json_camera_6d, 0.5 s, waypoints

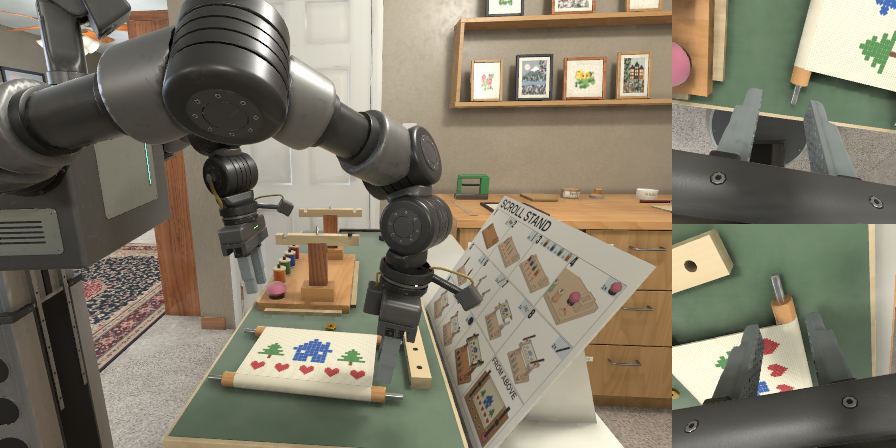R 70 197 522, -16 95 26, -16 24 -96, 35. L -153 111 706, 17 96 22, -15 24 -96, 35. Base. Camera 399, -1 -97 -24
{"right": {"position": [0.070, 0.197, 0.522], "rotation": [0.974, 0.192, -0.117, -0.162, 0.239, -0.957], "gripper": 0.035}, "left": {"position": [-0.153, 0.111, 0.706], "rotation": [0.975, -0.128, -0.184, -0.149, 0.242, -0.959], "gripper": 0.035}, "base": [0.000, 0.000, 0.000]}

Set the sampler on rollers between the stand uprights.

{"right": {"position": [0.070, 0.199, 0.523], "rotation": [0.975, 0.190, -0.118, -0.162, 0.238, -0.958], "gripper": 0.035}, "left": {"position": [-0.152, 0.159, 0.697], "rotation": [0.970, -0.142, -0.198, -0.160, 0.242, -0.957], "gripper": 0.035}, "base": [0.000, 0.000, 0.000]}
